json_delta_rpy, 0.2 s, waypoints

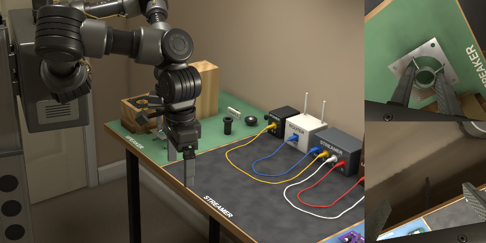R 260 -627 1072, 0 0 -100, 0 100 0, 110. L 413 -20 864, 0 0 -100, -86 51 0, 32. Camera -123 -1767 1782, 29 85 -44, 95 -32 0

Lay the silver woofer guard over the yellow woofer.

{"right": {"position": {"x": -0.9, "y": -0.4, "z": -0.1}}, "left": {"position": {"x": -3.7, "y": 44.8, "z": 82.4}, "rotation": {"roll": 0.1, "pitch": 0.0, "yaw": -0.6}, "grip": 0.26}}
